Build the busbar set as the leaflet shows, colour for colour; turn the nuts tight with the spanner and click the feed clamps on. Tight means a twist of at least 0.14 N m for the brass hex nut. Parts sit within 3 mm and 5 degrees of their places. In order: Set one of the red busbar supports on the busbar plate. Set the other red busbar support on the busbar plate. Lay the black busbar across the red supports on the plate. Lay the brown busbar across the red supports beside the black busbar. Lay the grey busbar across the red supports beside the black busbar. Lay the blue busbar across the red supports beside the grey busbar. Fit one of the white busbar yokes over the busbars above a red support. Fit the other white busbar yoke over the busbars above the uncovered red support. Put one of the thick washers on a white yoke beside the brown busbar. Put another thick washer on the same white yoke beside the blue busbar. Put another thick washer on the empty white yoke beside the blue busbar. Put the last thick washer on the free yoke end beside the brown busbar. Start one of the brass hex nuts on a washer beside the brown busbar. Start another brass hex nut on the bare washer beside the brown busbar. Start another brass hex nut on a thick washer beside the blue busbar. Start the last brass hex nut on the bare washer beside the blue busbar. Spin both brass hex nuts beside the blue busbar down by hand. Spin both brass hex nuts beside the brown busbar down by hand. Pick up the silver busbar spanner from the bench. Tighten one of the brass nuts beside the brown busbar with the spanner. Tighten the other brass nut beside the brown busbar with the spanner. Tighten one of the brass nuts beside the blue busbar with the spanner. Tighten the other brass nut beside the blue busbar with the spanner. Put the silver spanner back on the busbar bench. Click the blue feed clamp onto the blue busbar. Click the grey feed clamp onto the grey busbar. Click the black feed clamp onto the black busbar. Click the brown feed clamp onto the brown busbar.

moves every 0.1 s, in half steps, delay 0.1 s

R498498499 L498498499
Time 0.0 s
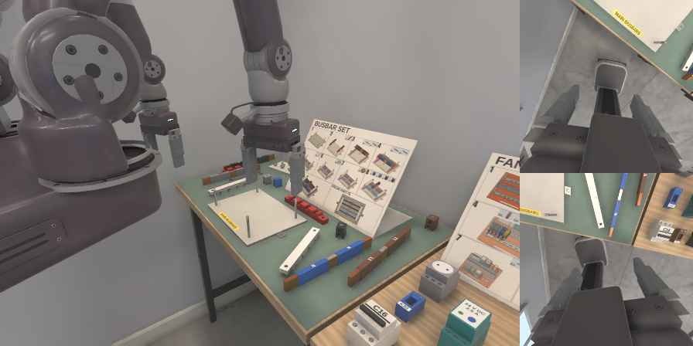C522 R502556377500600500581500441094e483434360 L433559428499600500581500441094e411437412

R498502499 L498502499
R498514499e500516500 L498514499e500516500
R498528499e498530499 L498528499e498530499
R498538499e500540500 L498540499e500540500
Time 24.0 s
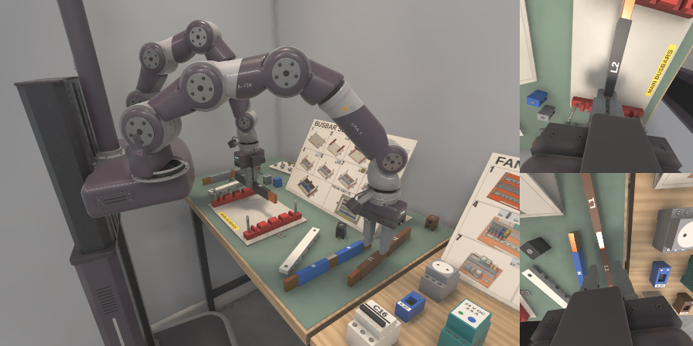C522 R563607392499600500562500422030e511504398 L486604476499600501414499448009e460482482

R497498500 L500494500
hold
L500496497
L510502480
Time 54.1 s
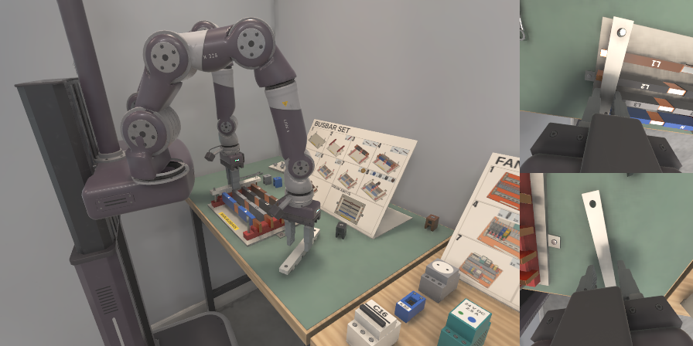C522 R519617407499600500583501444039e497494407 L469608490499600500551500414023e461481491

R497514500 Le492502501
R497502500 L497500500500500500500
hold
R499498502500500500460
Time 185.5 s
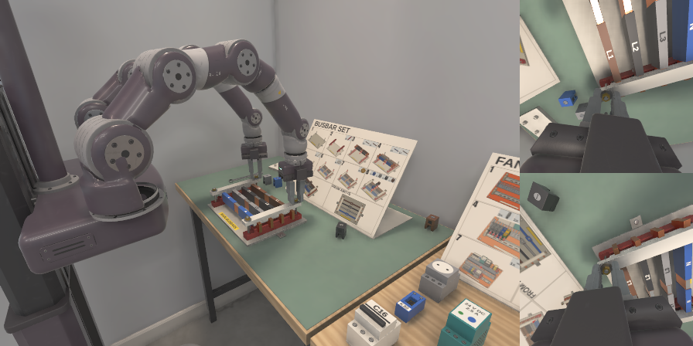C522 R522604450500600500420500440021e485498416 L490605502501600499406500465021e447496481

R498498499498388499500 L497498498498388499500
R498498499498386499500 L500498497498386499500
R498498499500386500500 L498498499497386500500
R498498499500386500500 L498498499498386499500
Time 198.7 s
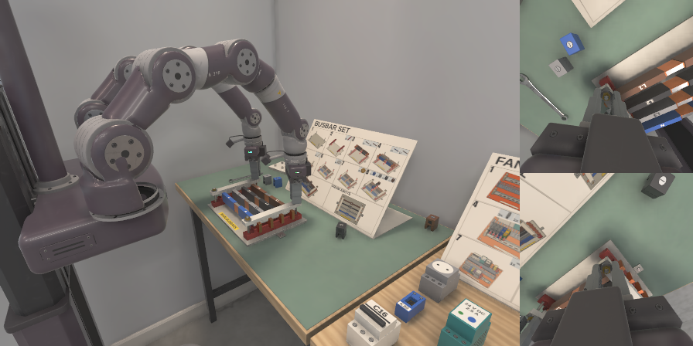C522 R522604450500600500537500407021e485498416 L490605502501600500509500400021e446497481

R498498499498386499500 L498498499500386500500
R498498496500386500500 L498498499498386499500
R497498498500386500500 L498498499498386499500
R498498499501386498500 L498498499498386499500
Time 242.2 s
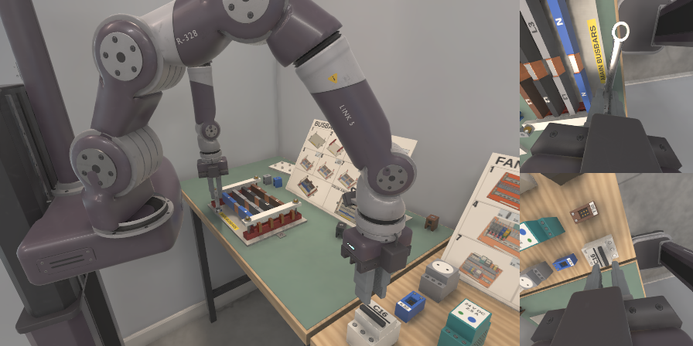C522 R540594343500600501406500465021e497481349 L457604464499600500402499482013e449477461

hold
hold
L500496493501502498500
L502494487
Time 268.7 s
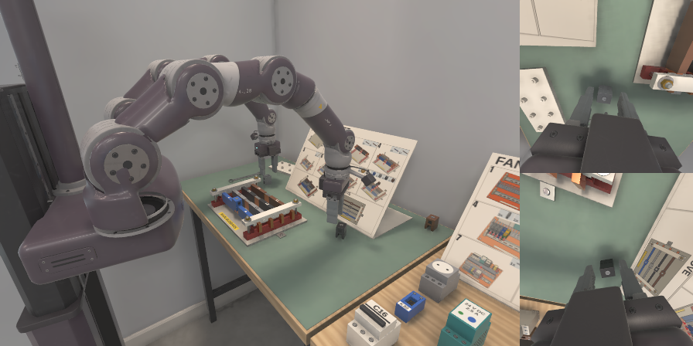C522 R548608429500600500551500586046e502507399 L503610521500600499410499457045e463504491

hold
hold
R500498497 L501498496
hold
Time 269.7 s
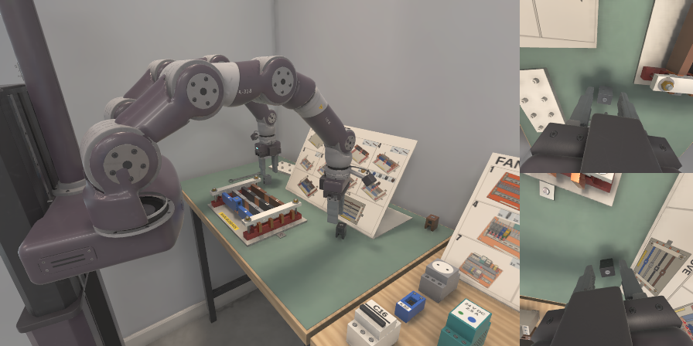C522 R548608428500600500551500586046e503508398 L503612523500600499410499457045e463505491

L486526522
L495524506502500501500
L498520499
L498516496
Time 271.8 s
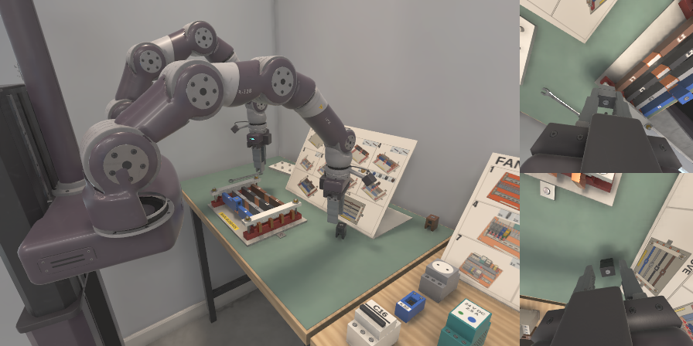C522 R548608429500600500551500586046e503508398 L493593494500600500471500404028e455479471

L470508392497418500500
L470510395499420502500
L473512401499426502500
L478520425497444500500
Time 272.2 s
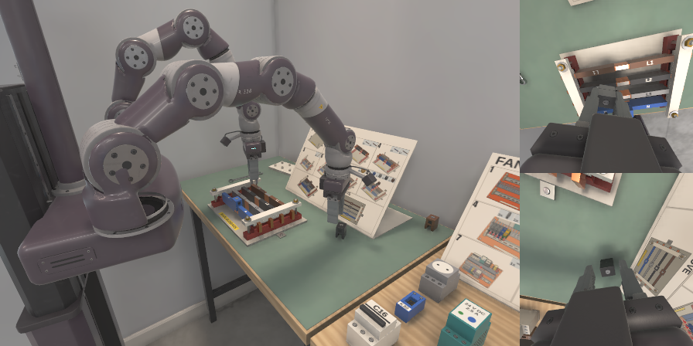C522 R548608428500600500551500586046e503508398 L487595469499600501536501407028e454476460

L485524452498466499500
L491516479498484499500
hold
hold
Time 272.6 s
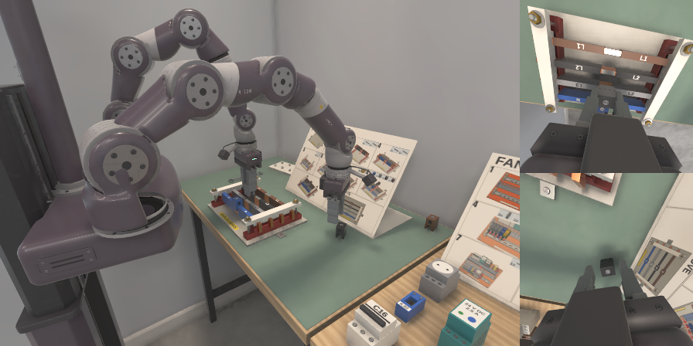C522 R548608428500600500551500586046e503508398 L485599463499600500551500414028e456478457

hold
hold
L500498497
L495506496
L487520493500498500500
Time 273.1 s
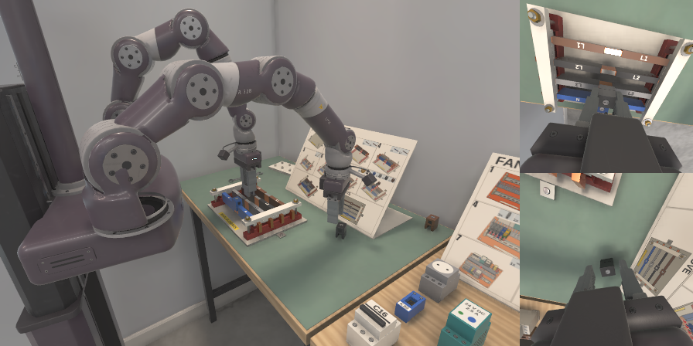C522 R548608428500600500551500586046e503508398 L485599463499600500551500414028e456478457

L486522492
L492512494
L497508498
L498512499
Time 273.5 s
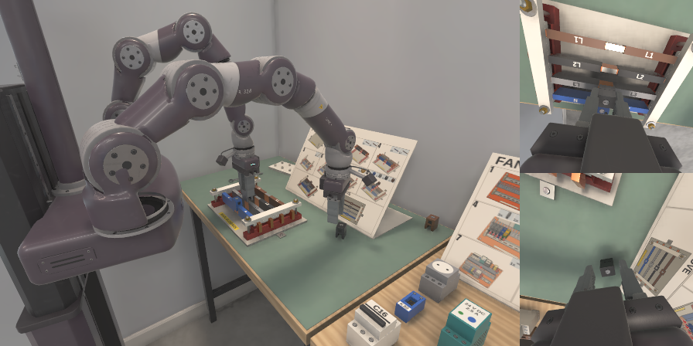C522 R548608428500600500551500586046e503508398 L483603462499600500551500414028e458480457

L498516499
L498516499
L498518499
L498518499
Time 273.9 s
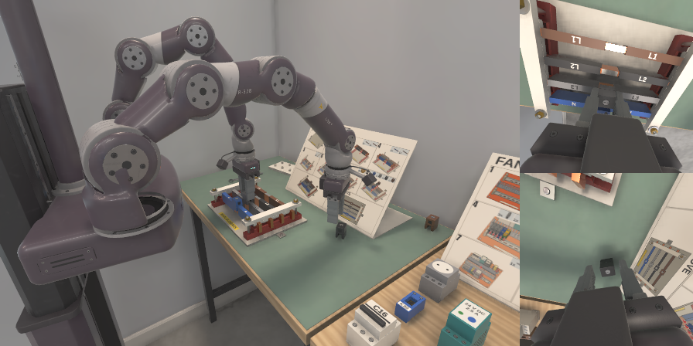C522 R548608429500600500551500586046e503508398 L483607462499600500551500414028e460483457

L498518499
L497522498
L497526498
hold
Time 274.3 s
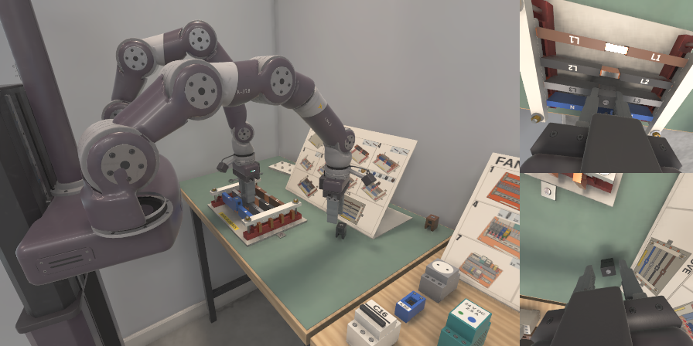C522 R548608428500600500551500586046e503508398 L483608462500600500552500414028e461484458

L498520496
L498512496
L498504496
L498496496
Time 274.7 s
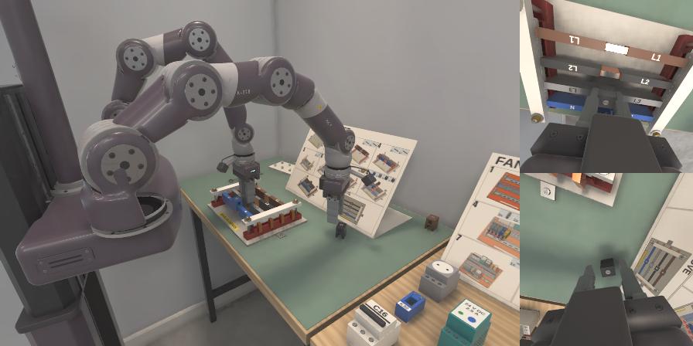C522 R548608429500600500551500586046e503508398 L483608462499600500552500414028e460484458

L498492496
hold
hold
hold
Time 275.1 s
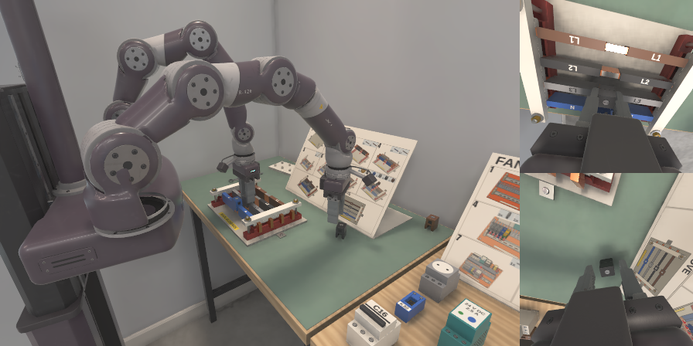C522 R548608429500600500551500586046e503507398 L483608462499600500552500414028e460484457

hold
R507502490 L498494496
R516508485 L498496496
R516514485
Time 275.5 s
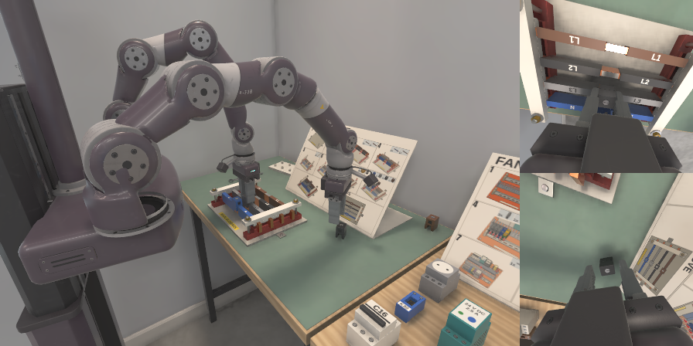C522 R550609427500600500551500586046e504509398 L483608462499600500552500414028e460484457

R512520487 L498496496500500500514
R506524492
R502524497
R500522500
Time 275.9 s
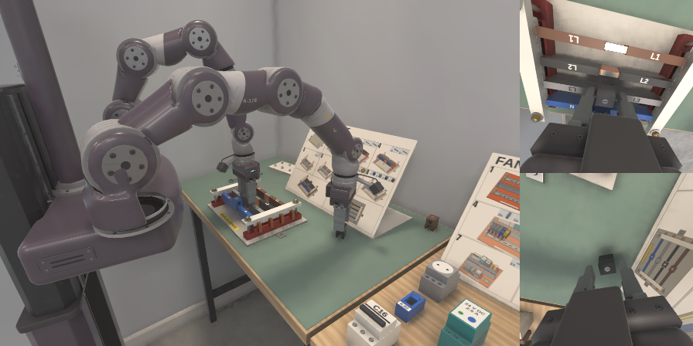C522 R552614426499600500551500586046e506514397 L483608462499600500552500414042e460484457

R498518499 L499496502
R498510499 L499478502
R498500499500500500460 L496458502500498500500
R497496498500500500460 L484450523500490500500
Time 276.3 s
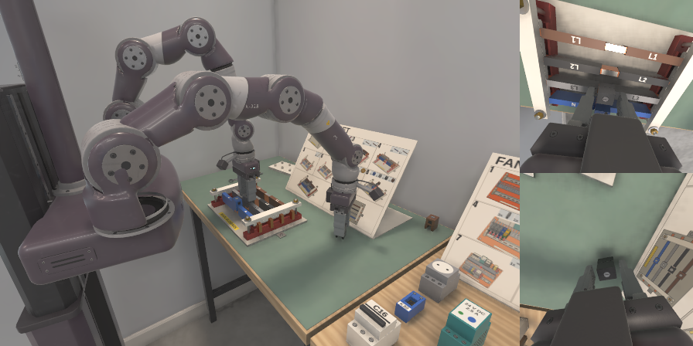C522 R552617426499600500551500586046e506516397 L483603462499600500552500415042e457480457

R496498499500500500460 L473452552500478500500
R497498500500500500490 L456470582502466501500
R499498502500500500490 L444486605502458501500
R500498500501500498490 L441492613500456500500
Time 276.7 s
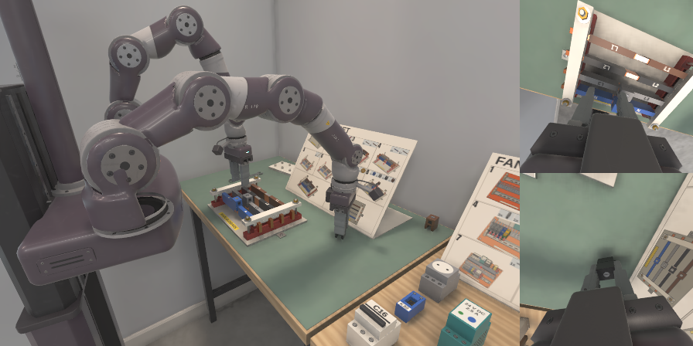C522 R552617426499600500551500586028e506516397 L473596482500600499573499432042e448474467

L439492611502454501500
R497490498 L442492608502454501500
R492478497 L443494602502456501500
R468458499500496500500 L453496582503466502500
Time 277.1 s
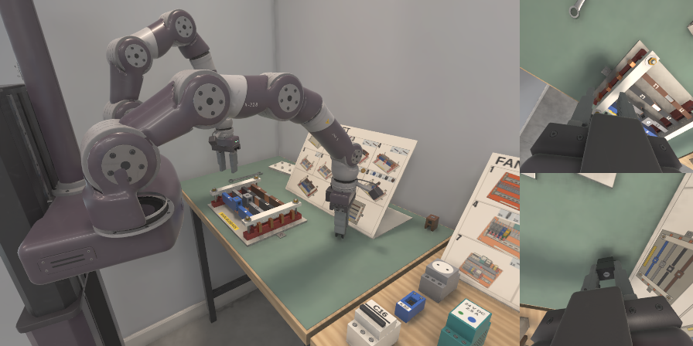C522 R552615426500600501551499586028e505514397 L462595502500600498590499457042e439475480

R439440503497488500500 L467496555503476502500
R409440503499482502500 L482496529
R387450502499480502500 L493498507502496501500
R379454504499478502500 L498498499
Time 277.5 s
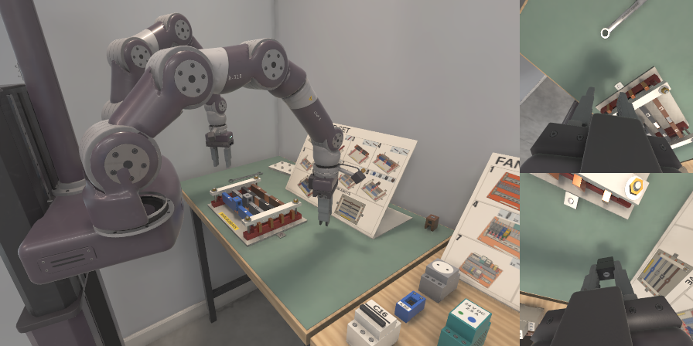C522 R534603427501600500541500591028e495495398 L458594510500600499594500467042e437475484

R376456504500476503500
R376460504500476503500
R375464506499476502500
R376468504498476503500
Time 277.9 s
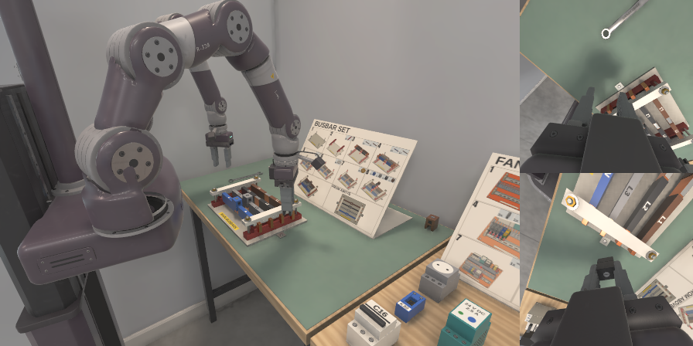C522 R507595428501600500524500597028e478481398 L458594510499600499594500467042e437475484

R382474503499476504500
R407482502500482503500
R436488500500488503500
R467494498
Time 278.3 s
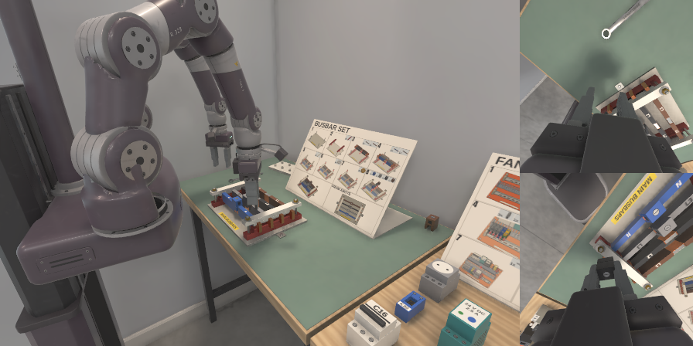C522 R486590429500600500509500600028e466475397 L458594510499600499594500467042e437475484

hold
hold
hold
hold
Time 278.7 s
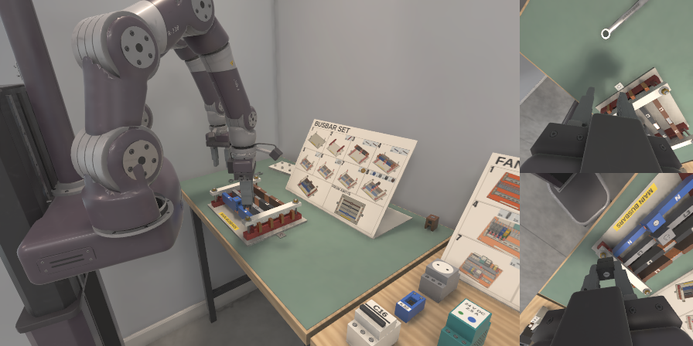C522 R486590429500600500509500600028e466474397 L458594510499600499594500467042e437475484

hold
R497498498
L497498498
R498498499
hold
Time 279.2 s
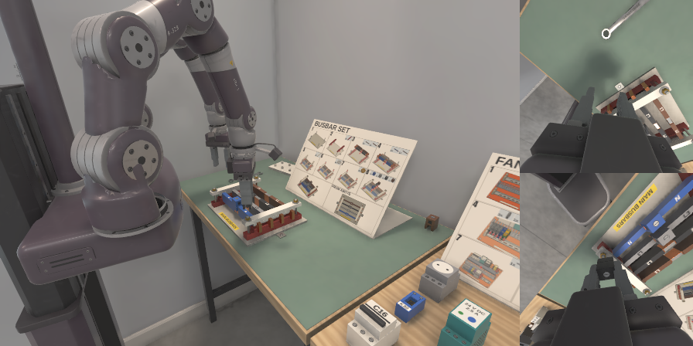C522 R485590429500600500509500600028e466474397 L458594510499600499594500467042e437475484

hold
hold
B502499503
B508497514
B517494528
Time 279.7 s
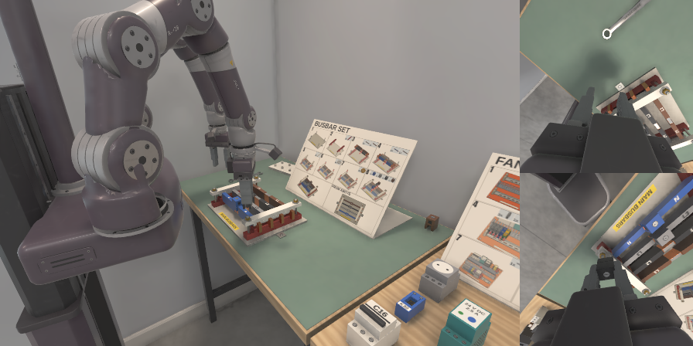C522 R486590430500600500507500600028e467474398 L457594511500600499595500469042e437475485

B525491541
R506502499 B532489553
B539487563
B542486569
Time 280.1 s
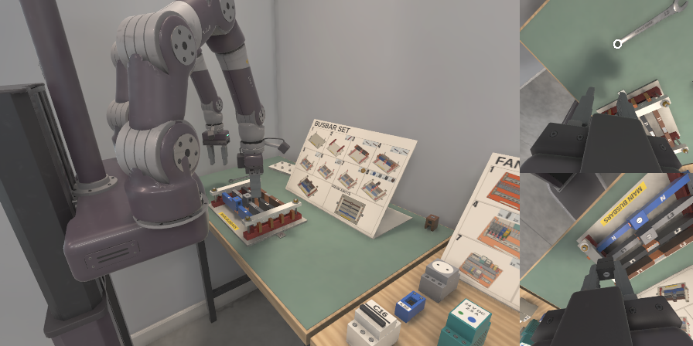C522 R495590445500600500489500599028e481474408 L453594519500600499599500486042e437475489

B543486570
B543486571
B540487566
B536488560
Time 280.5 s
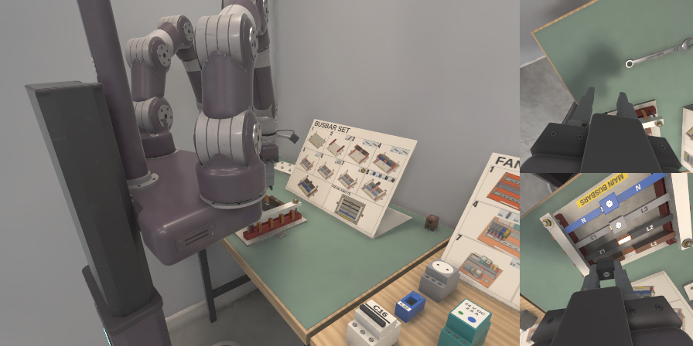C522 R503591464500600500469500595028e496474425 L446594527500600499600500507042e437475495

B530490550
B523492538
B515495524
B506498510
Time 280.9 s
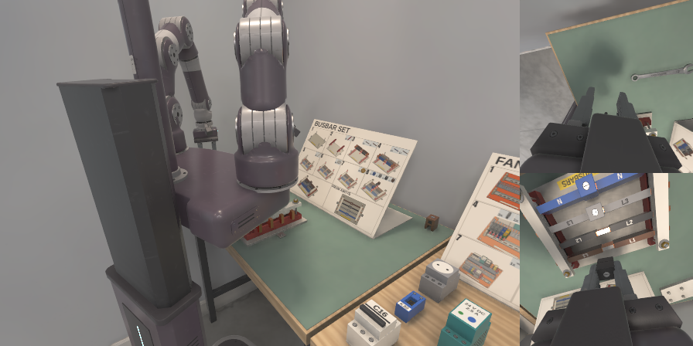C522 R505591473500600499459500591028e503474436 L442595531500600499598500517042e435475498

hold
hold
hold
hold
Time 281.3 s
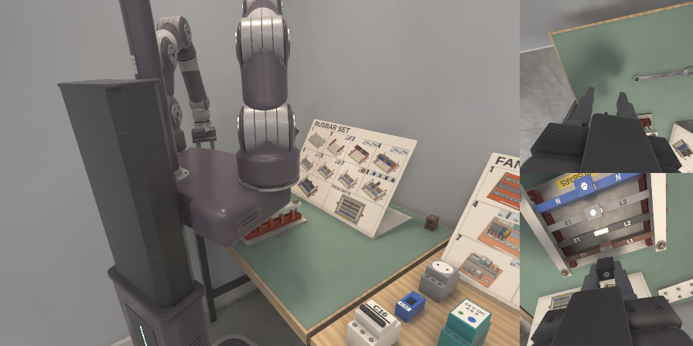C522 R504590473500600500459500591028e503474436 L441594530500600499598500517042e435475498

hold
hold
hold
hold
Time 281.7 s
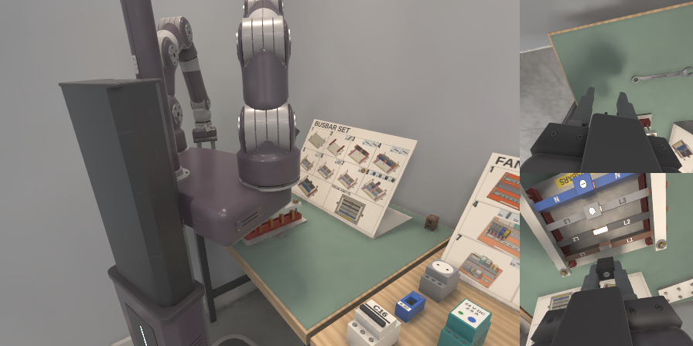C522 R505590474500600500459500591028e503474436 L441594531500600499598500517042e436475498

R482506487500496500500
R464516479500492500500 L501498498
R448522473500488500500
R442524471500486500500
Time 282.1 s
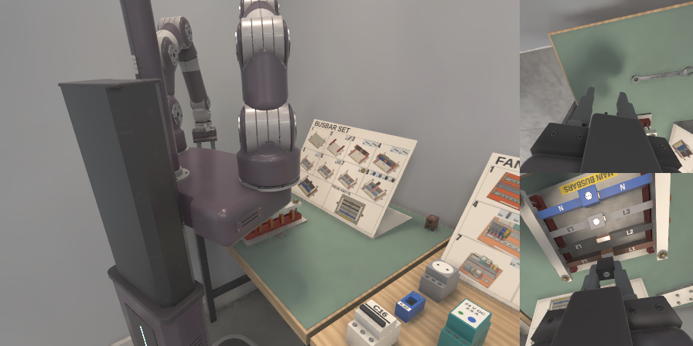C522 R496595469501600499453501588028e499475437 L441594531500600499598500517042e436475498

R453522473502488501500
R468518479502492501500
R484510488
hold
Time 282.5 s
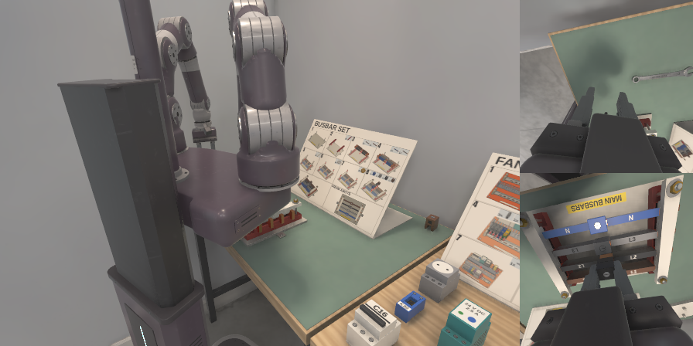C522 R490598466500600500449500586028e494477437 L441594531500600499598500517042e436475498

hold
hold
hold
R509512501
R518524506
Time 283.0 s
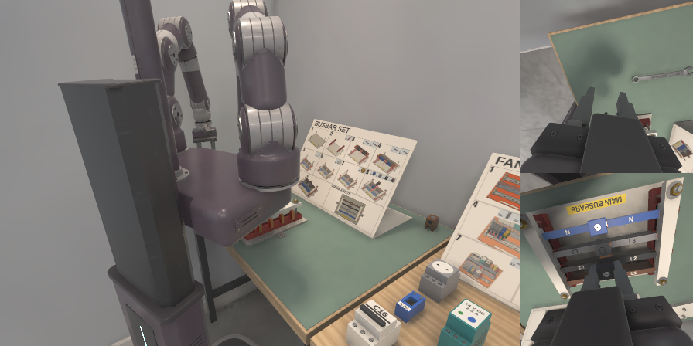C522 R490598466500600500449500586028e495478438 L441594531500600499598500517042e436475498

R514518505
R506508499500500500500
R501510496
R501514496
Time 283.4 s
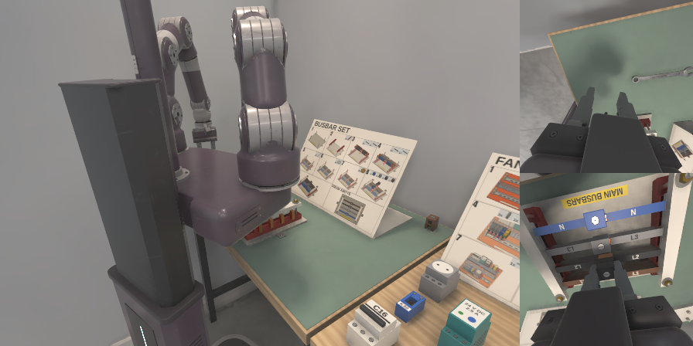C522 R492602467500600499449500586028e495481441 L441595531500600499598500517042e436475498

R500516497
R500518500
R500518497
R501516496
